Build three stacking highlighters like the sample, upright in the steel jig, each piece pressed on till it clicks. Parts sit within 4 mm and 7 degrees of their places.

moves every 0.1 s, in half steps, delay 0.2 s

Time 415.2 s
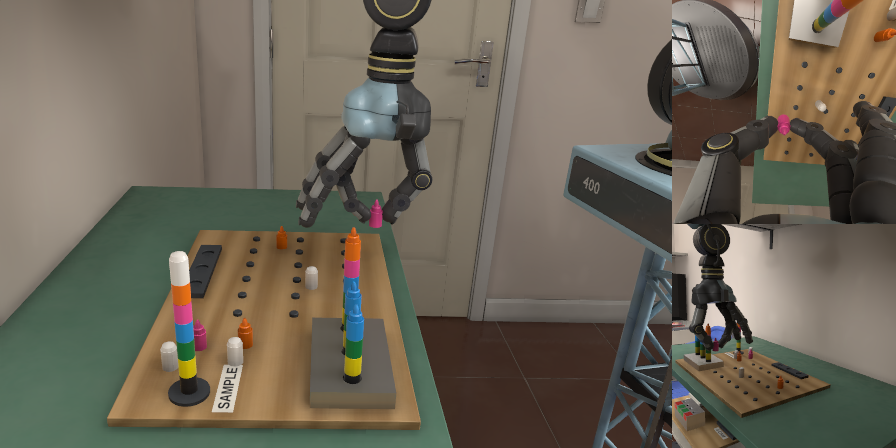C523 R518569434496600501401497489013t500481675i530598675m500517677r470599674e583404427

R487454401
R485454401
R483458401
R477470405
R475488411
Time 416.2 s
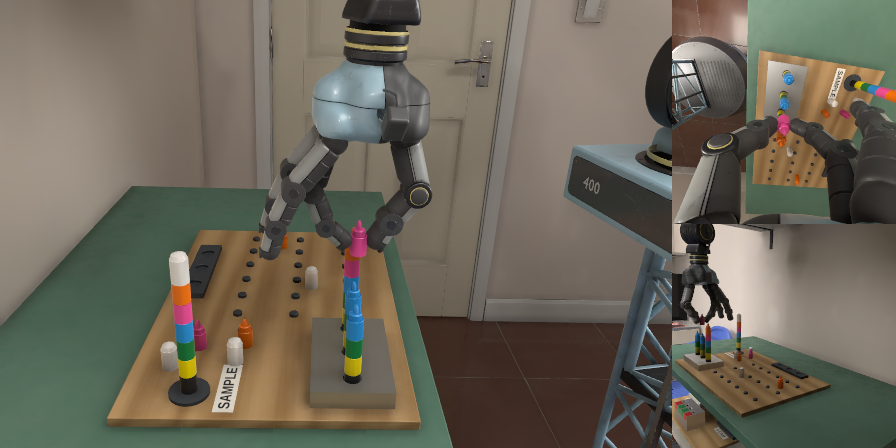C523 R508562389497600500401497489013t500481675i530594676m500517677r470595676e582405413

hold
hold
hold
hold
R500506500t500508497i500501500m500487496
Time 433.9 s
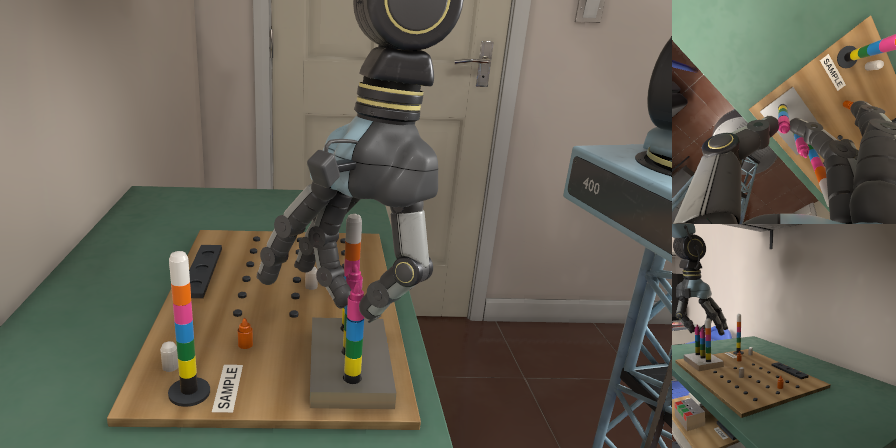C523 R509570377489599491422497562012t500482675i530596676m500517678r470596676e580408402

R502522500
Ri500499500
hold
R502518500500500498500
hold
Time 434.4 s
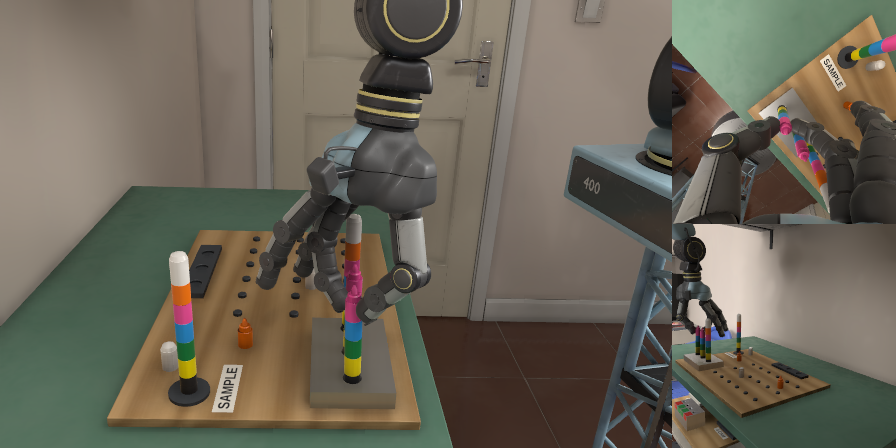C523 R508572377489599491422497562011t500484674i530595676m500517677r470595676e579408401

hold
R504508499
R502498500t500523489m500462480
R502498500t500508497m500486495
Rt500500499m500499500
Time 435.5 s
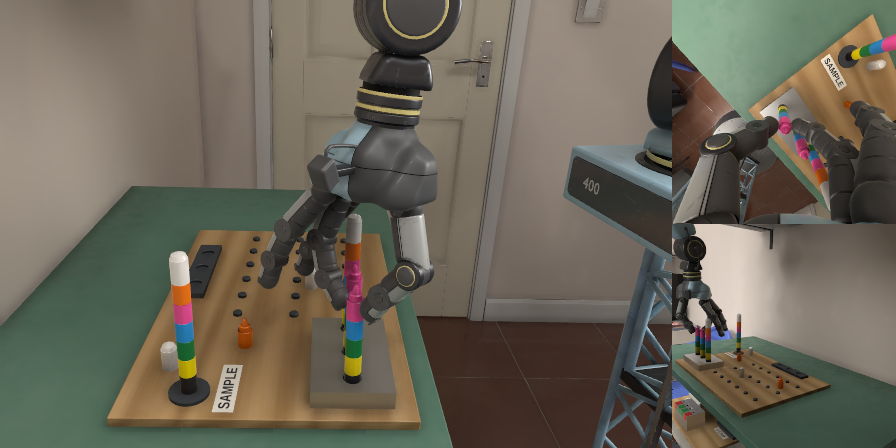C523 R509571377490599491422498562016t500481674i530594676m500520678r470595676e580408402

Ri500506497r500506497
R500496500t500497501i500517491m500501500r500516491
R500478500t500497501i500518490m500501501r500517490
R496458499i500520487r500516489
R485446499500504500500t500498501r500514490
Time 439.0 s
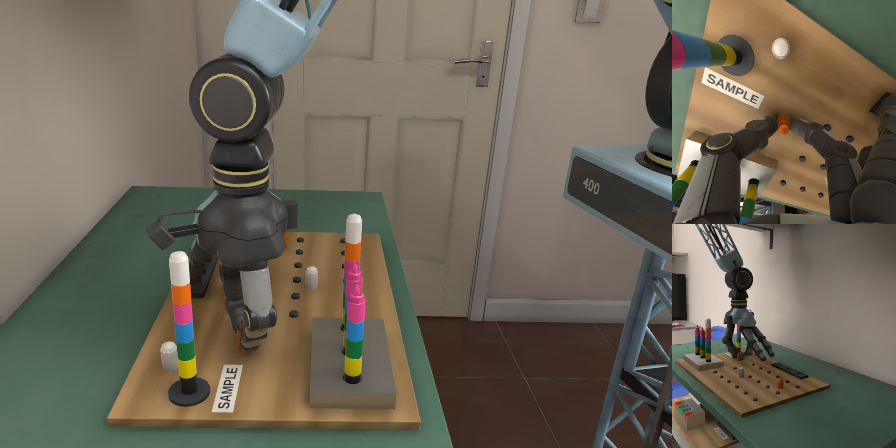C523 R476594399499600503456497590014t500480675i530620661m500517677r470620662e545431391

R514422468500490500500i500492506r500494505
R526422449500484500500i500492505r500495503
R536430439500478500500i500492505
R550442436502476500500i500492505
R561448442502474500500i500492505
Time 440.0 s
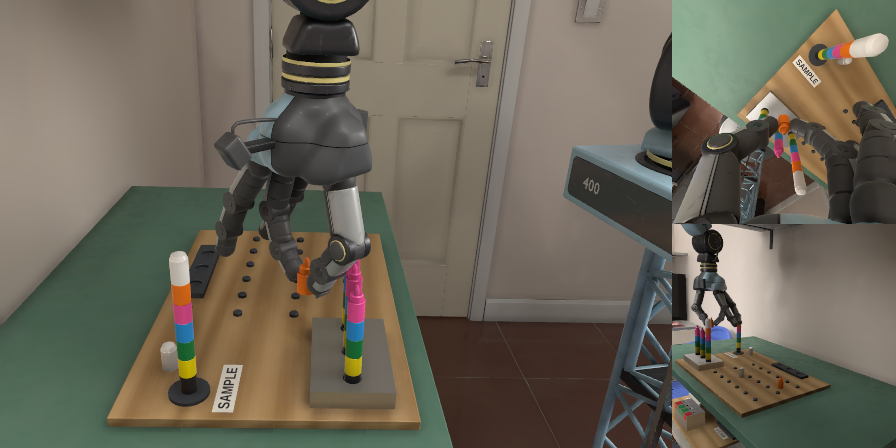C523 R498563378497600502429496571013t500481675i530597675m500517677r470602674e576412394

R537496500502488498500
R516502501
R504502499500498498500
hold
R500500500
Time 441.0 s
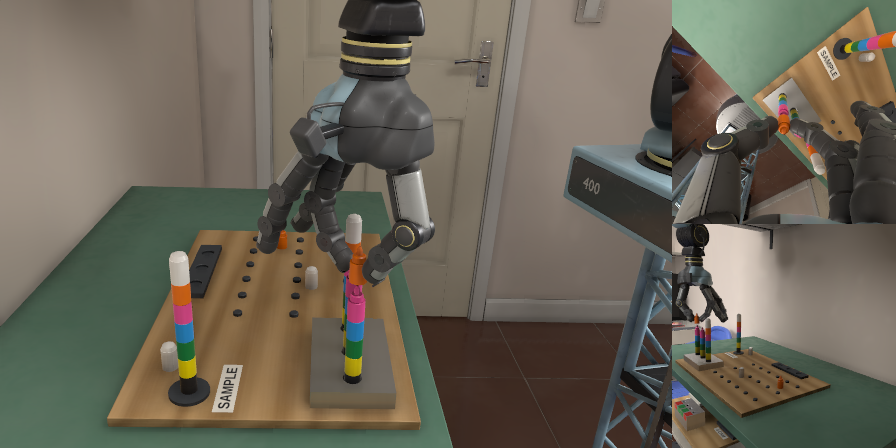C523 R508561377498600502422497563013t500481675i530596676m500517677r470605672e585407399

R500516502t500513495
R500512502
hold
R500502500
hold
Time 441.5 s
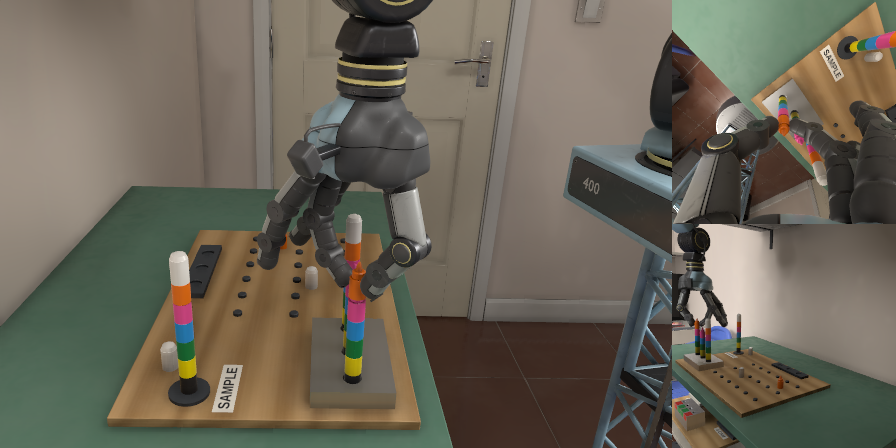C523 R509564377499600502422498562012t500481675i530594676m500516677r470604673e583408397

hold
R500508500t500521490i500503499m500468484r500505496
R500514500t500531483m500455472
R500520500i500501500m500455471r500505497
R502522500m500454471r500505497
R502520500i500498501r500504497
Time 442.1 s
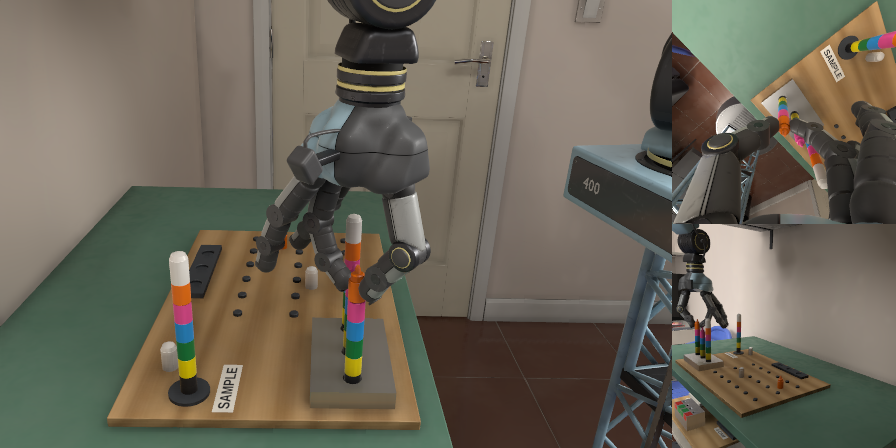C523 R508566377498600502422498562011t500483674i530597675m500517677r470604673e581409396

hold
hold
R502508502r500497502
R502498502t500523490m500463481
R502498500t500508497m500486495r500499501
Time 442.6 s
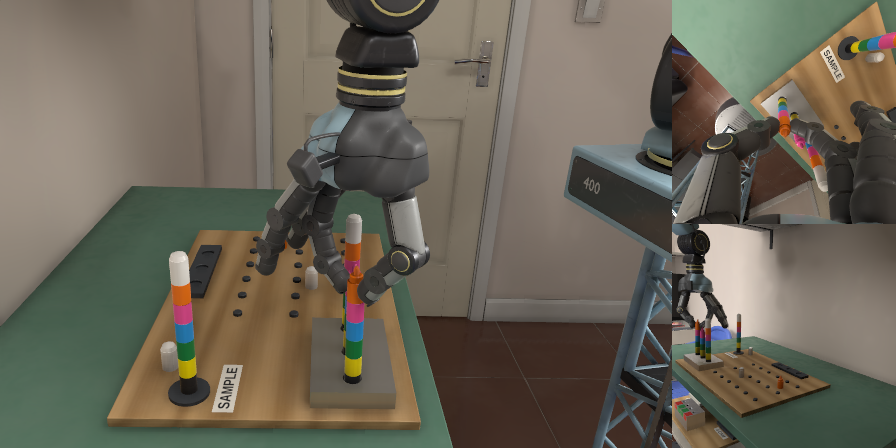C523 R508566377498600502422497562010t500483674i530595676m500517676r470607670e582409396

Rt500500499m500499500r500501499
R500502500t500500499m500501500
Rt500500499
Rm500500499
Rt500498500m500502500
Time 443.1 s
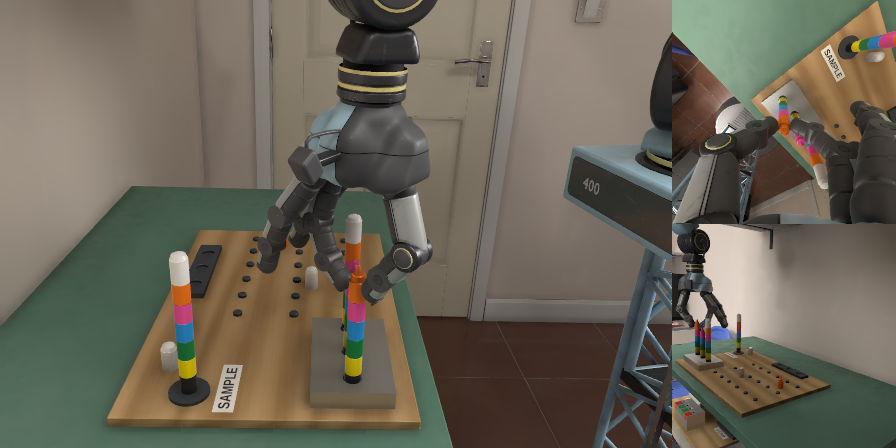C523 R508566377498600502422498562015t500480674i530595676m500519677r470606671e582409397

Rt500497500r500501500
Rm500502500
Ri500502499r500501499
R500496500t500498501i500515492m500503500r500506495
R500476500t500497501i500520489r500507495
R497452505i500520488m500503501r500518486
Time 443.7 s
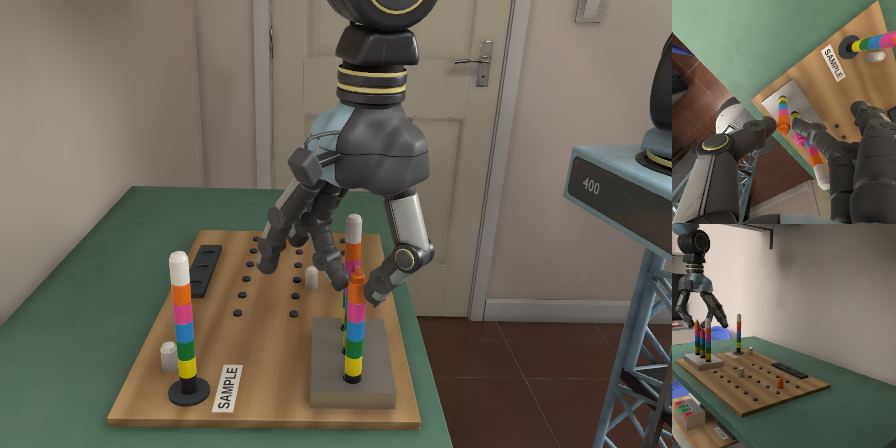C523 R509566377499600502422498562020t500478674i530596676m500521677r470607671e582409397

R488434519t500497501i500515489r500516488
R477434538i500510492r500510492
R462462561t500498501i500507494r500505496
R452494582r500503497
R449522593
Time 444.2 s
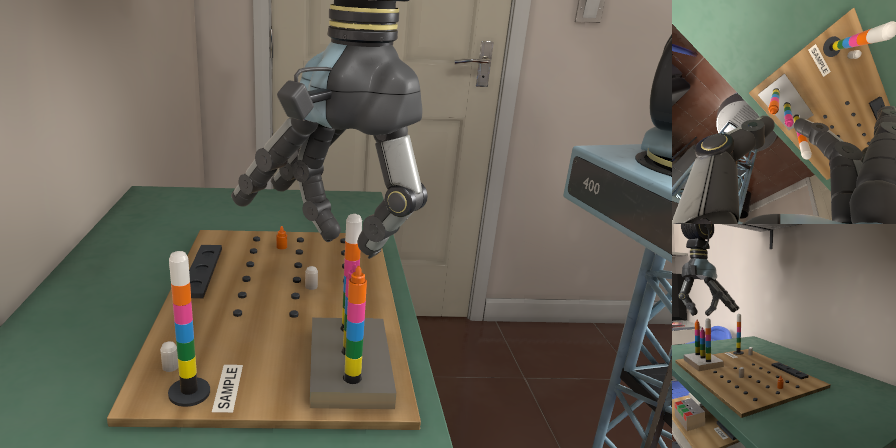C523 R505552382498600501422498562027t500474675i530622660m500524678r470622659e588405403

R451534597r500503497e451516498
R456538598
R460538597
R462538600r500504496
R467538603
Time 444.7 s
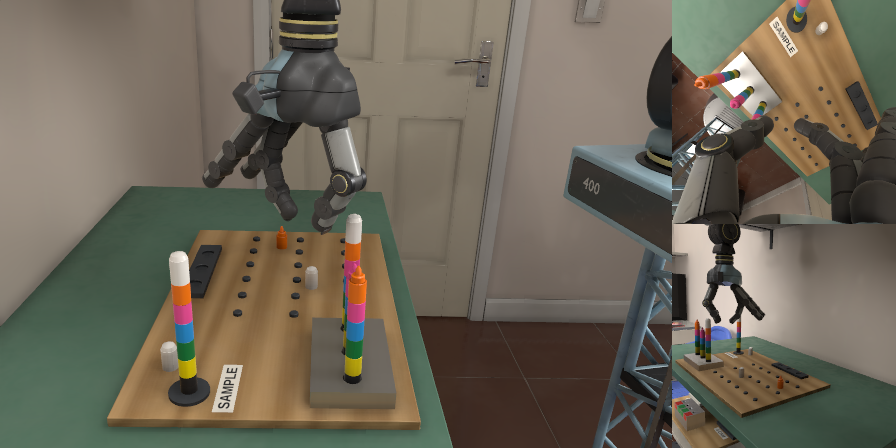C523 R492560409499600501422498562028t500474676i530624657m500524678r470622659e574409406

R471538602
R473538604r500503497
R478538605500500502500
R482538604r500503497
R486538605
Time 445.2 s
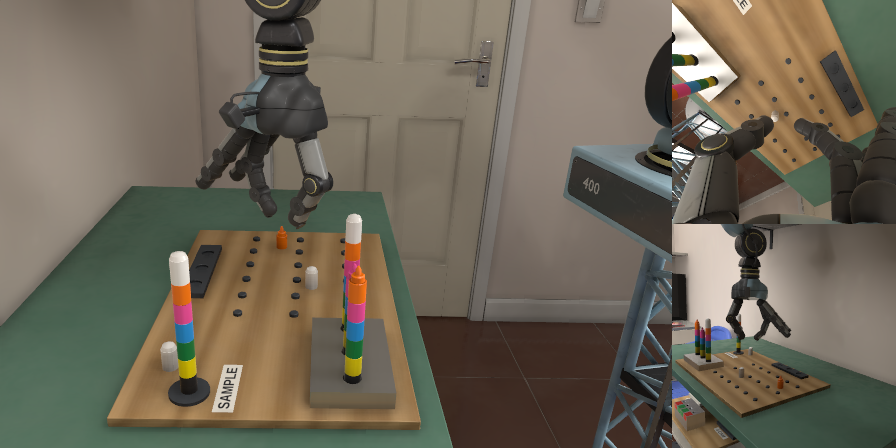C523 R485570436499600501422498562028t500474676i530624657m500524678r470621660e560415414

R490538605
R494538604r500503497
R497538597
R497534572
R500528547r500503497
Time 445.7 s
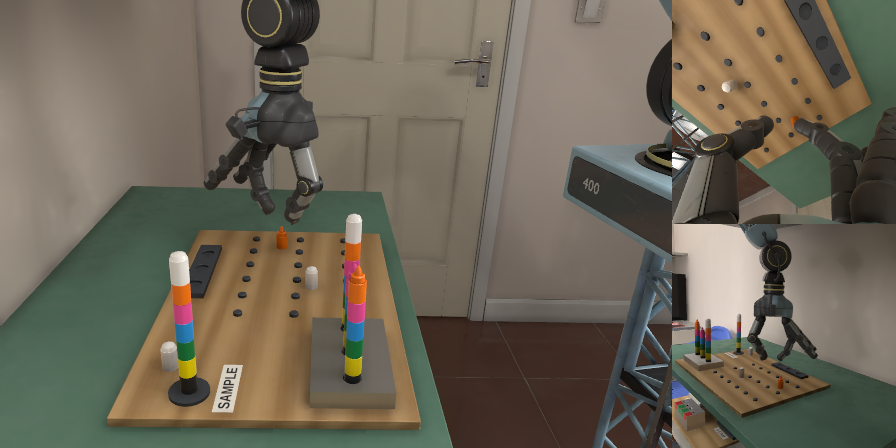C523 R482580463499600501422498562028t500474676i530624657m500524678r470620661e548422428

R501516522
Rr500503497
Rr500503497
Rr500503497
R500502500r500507494
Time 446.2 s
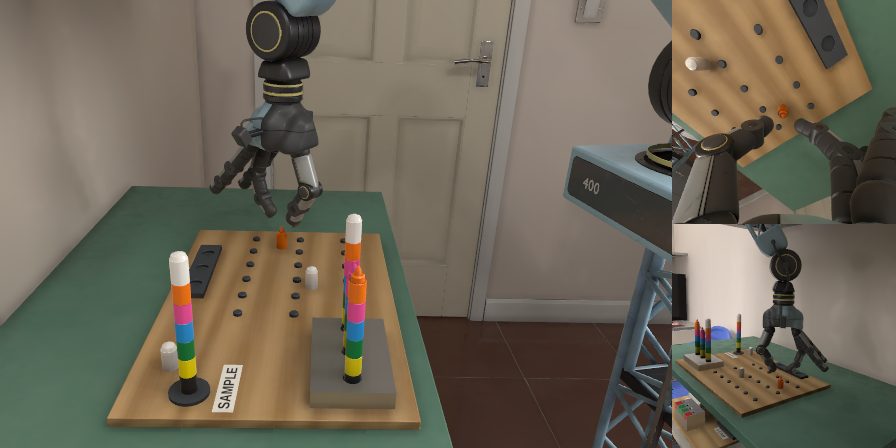C523 R482584469498600501422498562028t500474676i530624657m500524678r470618663e545424432

R500514500
R500528498500500502500r500507494
R500540498
R502542500t500502500m500498500
R502534500t500505500m500495500
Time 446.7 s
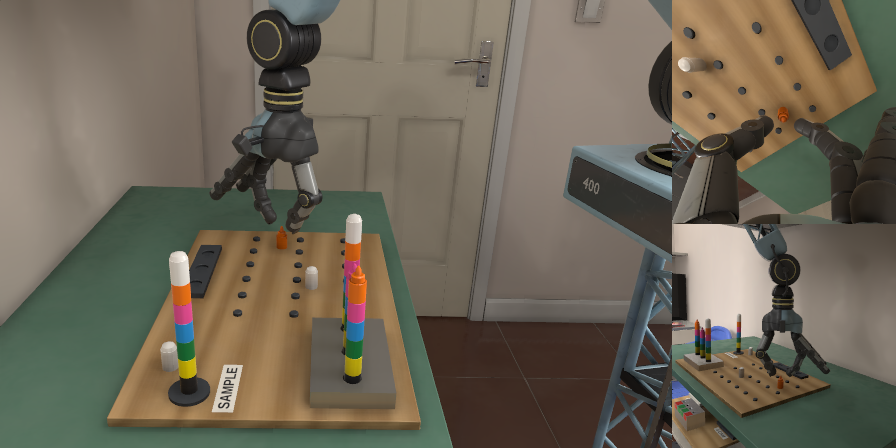C523 R482589469498600502422497562028t500474676i530624657m500524678r470624657e542427433

R502522500
R500510500t500505500m500495500
Rt500505500m500495500
Rt500505500m500495500
Rt500502499m500497499
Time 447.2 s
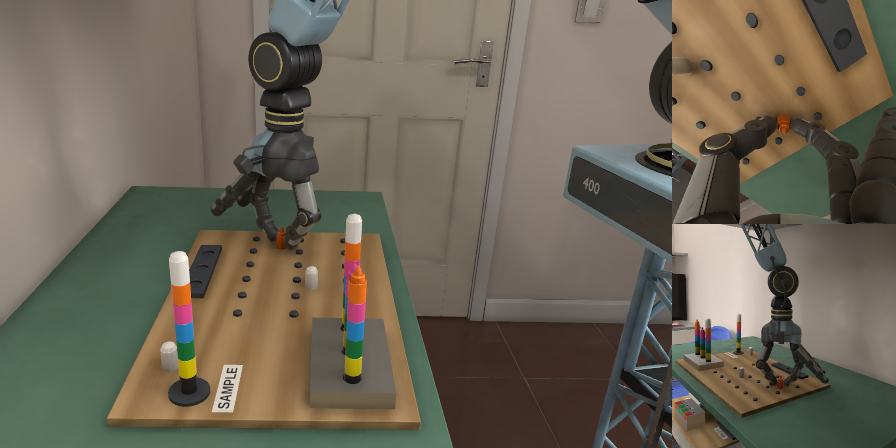C523 R482594469497600502422497562017t500479676i530624657m500519678r470625657e539429434

Rt500504498i500497502m500493497r500497502
R500498500t500507497i500493506m500488495r500492506
R501482496i500490508m500489495r500492506
R503464487t500508497i500492506m500489496r500492506
R511452457i500494504r500492506
R519450426i500497502r500492505
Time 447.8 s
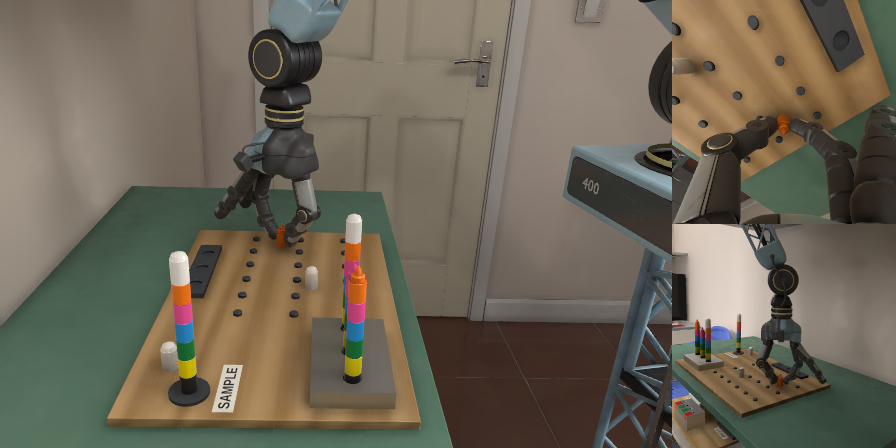C523 R482591468497600502422497562014t500480676i530612668m500517677r470616663e541427433

R520454406r500492505
R517460400r500492505
R510464397r500492505
R506464394r500492505
R499464394i500502498r500491504
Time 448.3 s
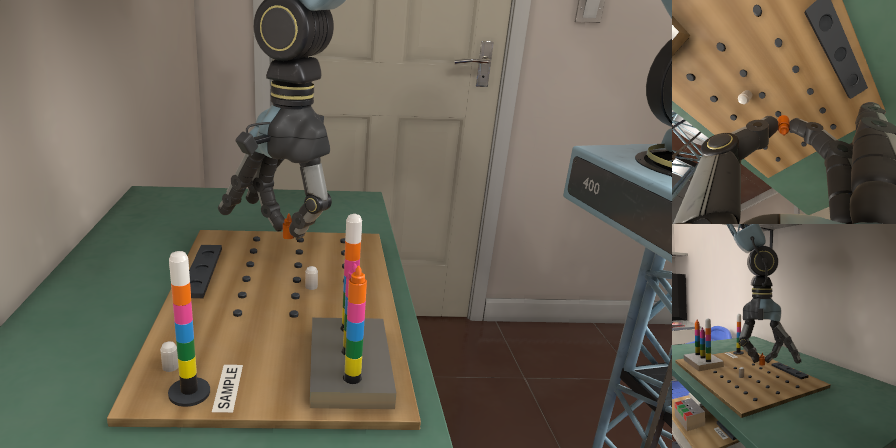C523 R486579445497600502422496562013t500481675i530605672m500517678r470604671e554418419

R496464395
R492464395r500495502
R497464394
R515464399
R536464404500500500500
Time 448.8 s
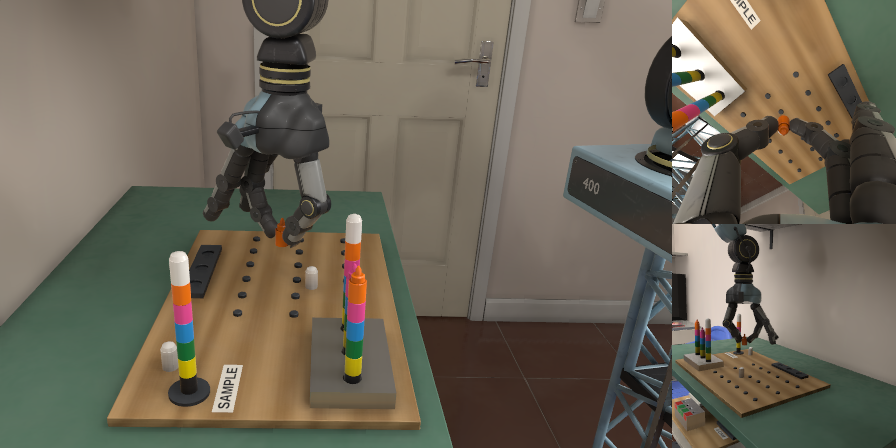C523 R486570418497600502422497562013t500481675i530602674m500517678r470595676e564415406

R557464414
R567464422
R573468433
R573474441
R556488457
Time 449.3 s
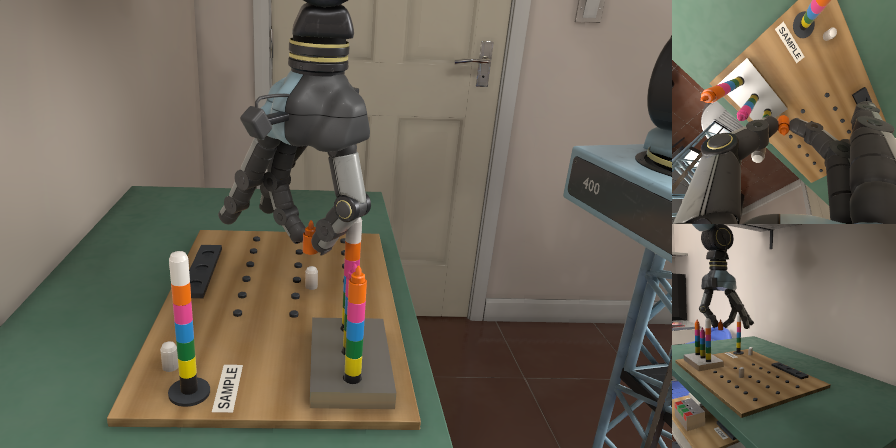C523 R498562397497600502422496562013t500481675i530601674m500517678r470595676e577409402

R535500474
R516504488
hold
hold
hold
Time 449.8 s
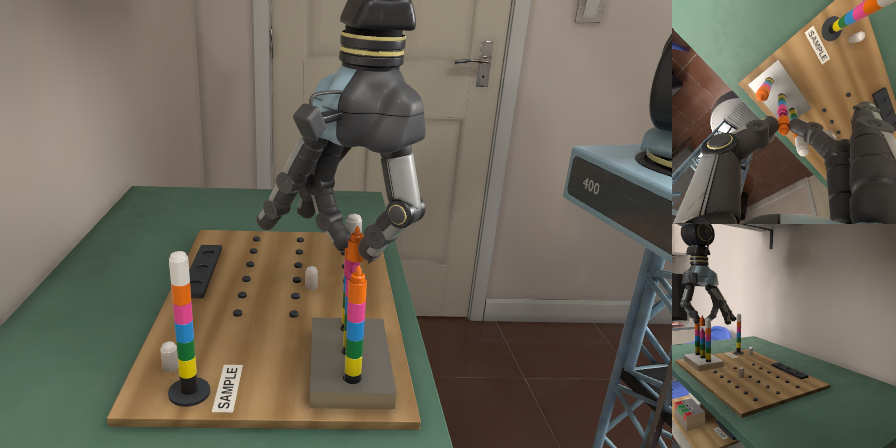C523 R508560389497600502422496562013t500481675i530601674m500517678r470595676e587406403

R498506500t500509497i500507496m500487495r500501500
R498514498498500498500t500513495m500480492
R498518498m500479491
R498518500t500513495
R500514502r500499500
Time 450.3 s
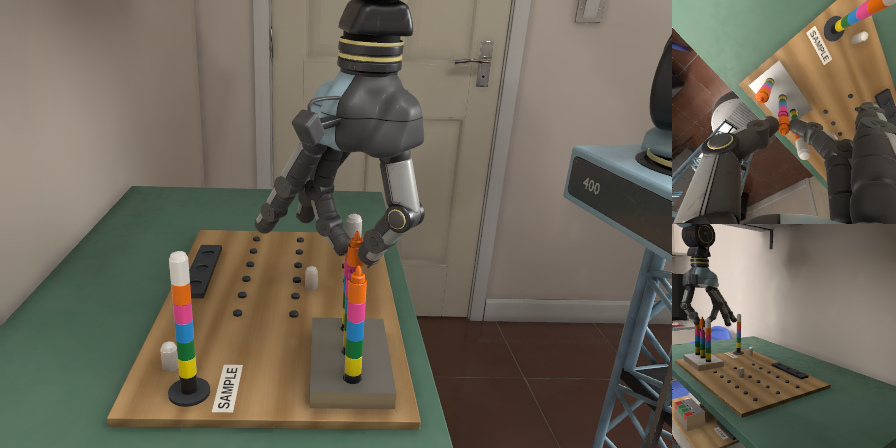C523 R508562389498600501422498562012t500481675i530606672m500516677r470596676e585406402

R500512500e493504487
R500508500
hold
hold
hold
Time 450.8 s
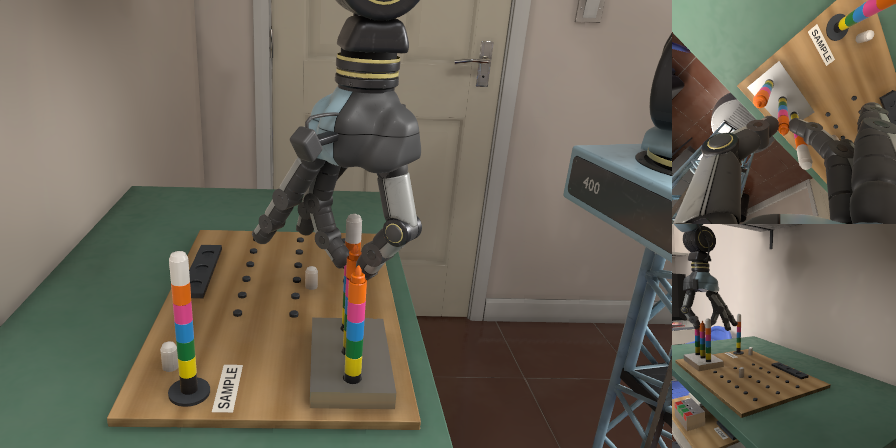C523 R508565389498600501422498562012t500481675i530607671m500516677r470595676e583407400

R500508500t500517493m500475488r500501500
R500514500t500527487i500503498m500461478r500503499
R500520500t500531483i500502498m500454471r500502499
R500524500t500531483m500454471r500499500
R502522502i500501500
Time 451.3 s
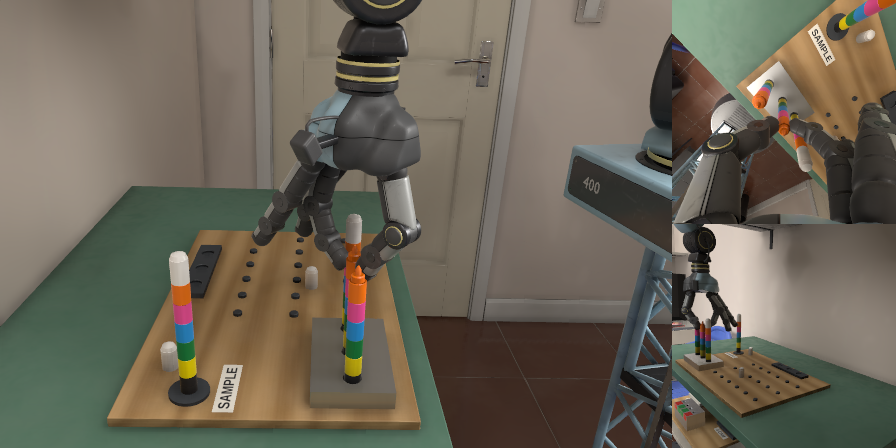C523 R508566389498600501422498562011t500482674i530608671m500516677r470597675e582408399

R502520502m500453471
hold
Rt500529485i500500499
R502518502i500497502
R502508502i500495503
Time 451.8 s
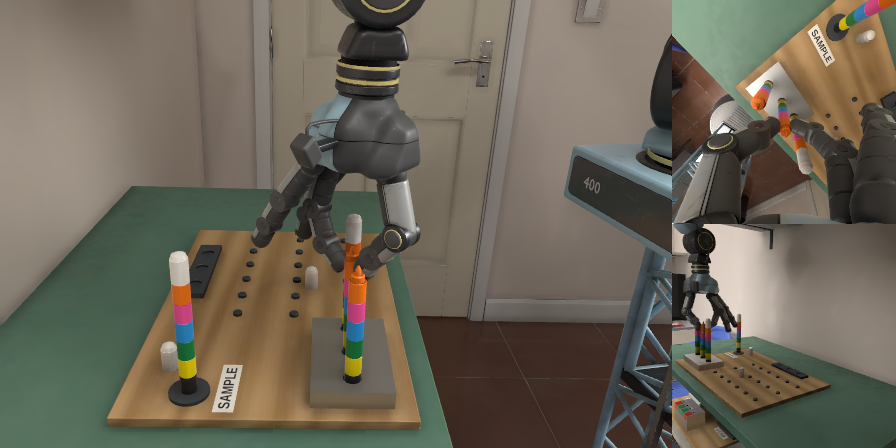C523 R508566389497600501422497562010t500484674i530607671m500517677r470595676e582408399

R502498502t500523489m500463480
R502498500t500508497i500499500m500486495
Rt500500499i500503498m500499500
Rt500500499m500501500
Rt500500499
hold
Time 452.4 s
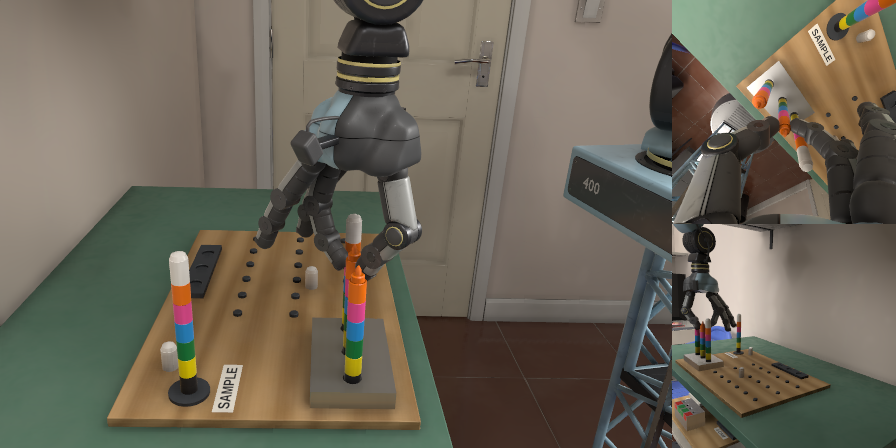C523 R508565389498600501422498562015t500481674i530606671m500519678r470595676e583408399

Rt500498500i500502499m500502500r500502499
Rt500496500m500504500
hold
Ri500503498r500506497
R500496500t500497501i500509493r500517491
R498476500t500497501i500511492m500501500r500520488
R497452503i500512491
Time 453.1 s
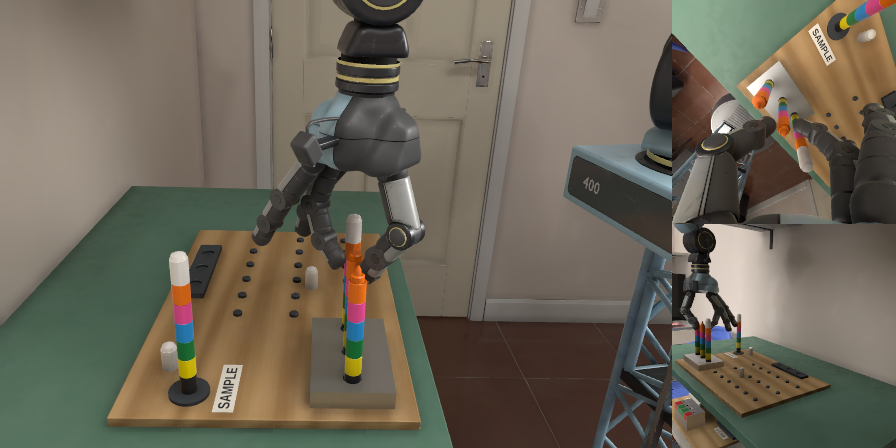C523 R508565389498600501422498562023t500477674i530610668m500523678r470602672e583408399

R486438513t500498501i500509493r500513491
R473442526t500498501i500505495r500509493
R452476543i500503497r500507495
R436512555i500502498
R430544562i500505496
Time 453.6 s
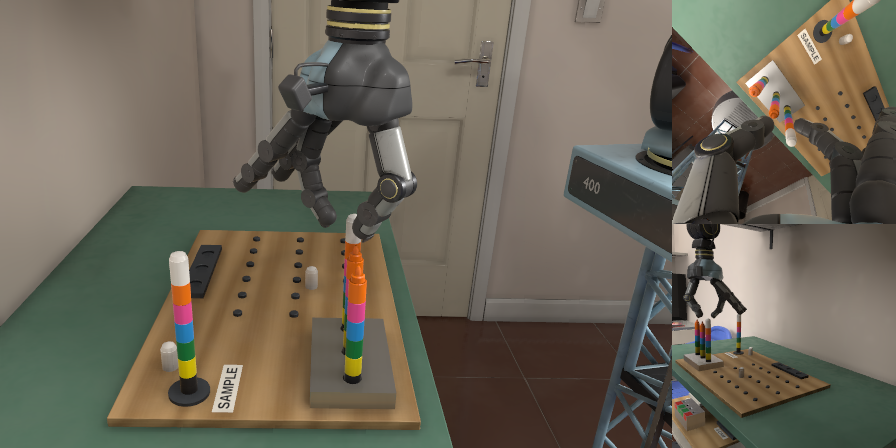C523 R504553392497600501422498562027t500474675i530622660m500524678r470622659e588405405

R431558568
R447562575i500503497
R463562584
R492562588
R518562590
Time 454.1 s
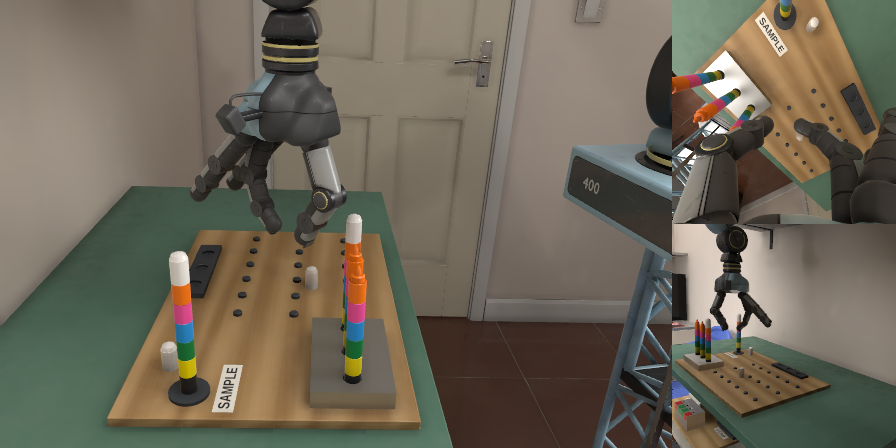C523 R488566410499600501422498562027t500474676i530625657m500524678r470624657e570412403

R535560587
R538554582502500502500
R532544563
R521530542
R511514522
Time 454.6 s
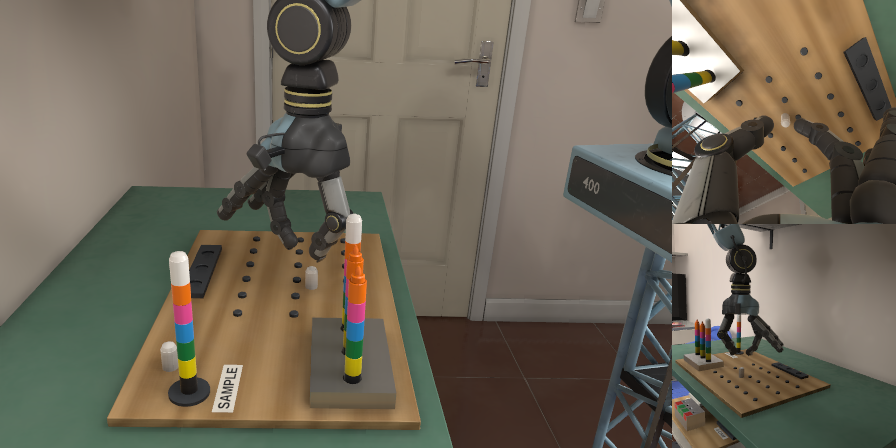C523 R494582433498600502422497562027t500474676i530625657m500524678r470624657e557417413

R504504507
hold
hold
R500514500
R500528500
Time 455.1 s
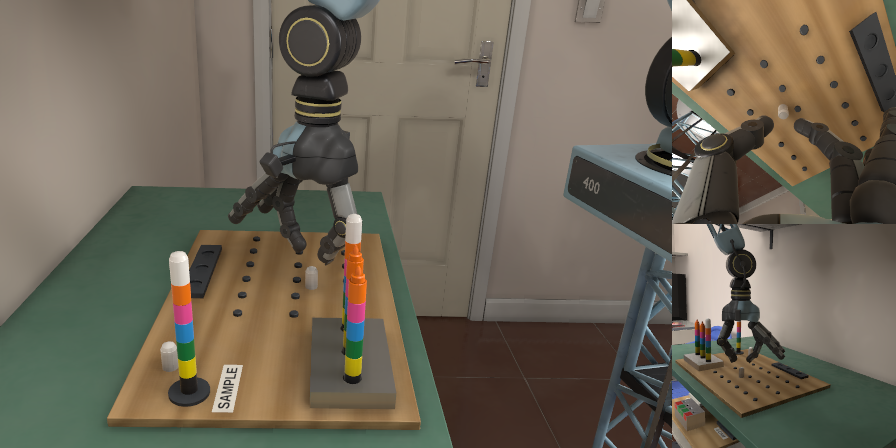C523 R496584436498600502422497562027t500474676i530625657m500524678r470624657e556417414

R500540500
R500538502t500501500m500499500
R500532500t500505500m500496500
R500520500t500508500m500492500
R500510500t500504500m500496500
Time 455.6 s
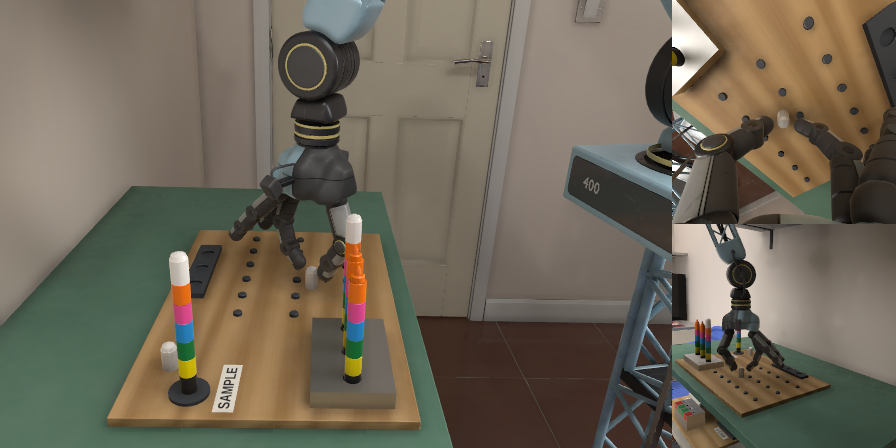C523 R495592436498600502422497562025t500475676i530625657m500523678r470624657e549422415

Rt500504500m500496500
Rt500500501m500500501
Rt500503499i500498502m500495499r500499501
Rt500505498i500493506m500491497r500495504
R500496500t500507497m500489495r500493506
R500478500i500492506r500493506
